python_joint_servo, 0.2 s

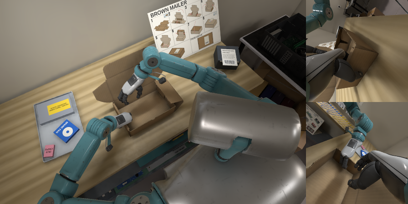R joints 80 7 -52 80 78 -82 -29, 528 60 126, 0 5 -100, 2 100 5, 43, tips 15 18 124, 21 75 125, 4 76 125. L joints 67 54 -65 118 73 -52 -41, 500 140 32, 42 0 -91, 2 100 0, 6, tips 15 -38 124, 20 -58 125, 4 -58 124. Torso joints 209. Base. Camera 82 218 913, 42 -25 -87, -53 -85 -1
right.servo_j([1.389, 0.125, -0.914, 1.388, 1.369, -1.424, -0.500])
right.gripper.move(0.043)
right.move_thumb(0.015, 0.018, 0.124)
right.move_index(0.021, 0.075, 0.125)
right.move_middle(0.004, 0.076, 0.125)
left.servo_j([1.172, 0.944, -1.139, 2.060, 1.271, -0.900, -0.724])
left.gripper.move(0.006)
left.move_thumb(0.015, -0.038, 0.124)
left.move_index(0.020, -0.058, 0.125)
left.move_middle(0.004, -0.058, 0.124)
torso.move(0.209)
base.move(0.000, 0.000, 0.000)

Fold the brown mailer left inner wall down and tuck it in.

right.servo_j([1.412, 0.009, -0.943, 1.230, 1.332, -1.374, -0.542])
right.move_middle(0.004, 0.077, 0.126)
left.servo_j([1.170, 0.944, -1.140, 2.057, 1.273, -0.897, -0.728])
left.gripper.move(0.000)
left.move_thumb(0.016, -0.042, 0.122)
left.move_index(0.020, -0.056, 0.124)
left.move_middle(0.004, -0.055, 0.123)
